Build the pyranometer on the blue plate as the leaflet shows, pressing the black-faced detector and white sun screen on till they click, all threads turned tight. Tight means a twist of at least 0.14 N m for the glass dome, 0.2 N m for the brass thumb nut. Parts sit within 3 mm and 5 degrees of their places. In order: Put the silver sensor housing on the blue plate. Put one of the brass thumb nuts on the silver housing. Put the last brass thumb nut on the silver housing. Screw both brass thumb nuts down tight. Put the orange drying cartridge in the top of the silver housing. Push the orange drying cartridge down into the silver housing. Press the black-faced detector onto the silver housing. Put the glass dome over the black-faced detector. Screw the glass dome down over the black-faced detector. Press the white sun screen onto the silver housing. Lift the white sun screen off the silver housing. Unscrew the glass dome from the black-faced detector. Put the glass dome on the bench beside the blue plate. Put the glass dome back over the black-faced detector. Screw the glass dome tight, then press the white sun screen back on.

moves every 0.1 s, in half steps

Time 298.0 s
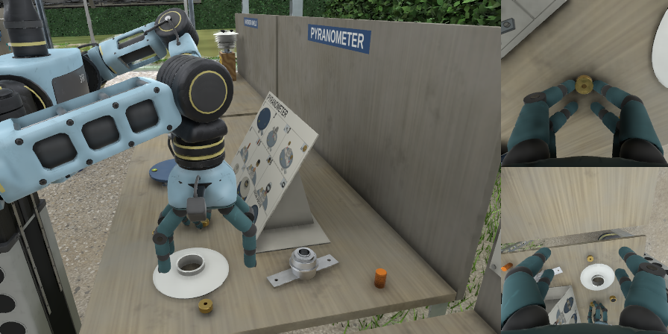C524 R485571350499600500400499493092t519446631i519555632m481555632r481445632e420532315 L464617445500600500461500408023t519519631i519480631m481482631r481518631e452510501

Rt500511500i500489500m500489500r500511500 Lt500493496i500514494m500511495r500489495
Rt500511500i500489500m500489500r500511500 Lt500490497i500516494m500514495r500486495
Rt500511500i500489500m500489500r500511500 Li500514495r500490497
Rt500510500i500489500m500490500r500510500 Lt500490497i500515495
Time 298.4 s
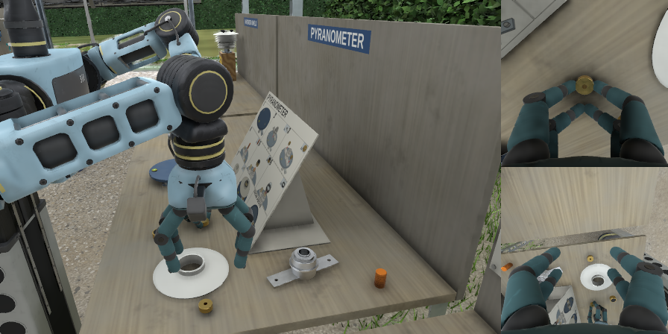C524 R485571350499600500400499493066t519460631i519542632m481542632r481458632e420532315 L464617445500600500461500408020t519518630i519482630m481493627r481507627e452510501

Rt500504500i500496500m500496500r500504500
Rt500503500i500496500m500496500r500504500
Rt500501500i500499500m500499500r500501500
Rt500504499i500494499m500494499r500506499
Rt500501500i500497500m500497500r500503500
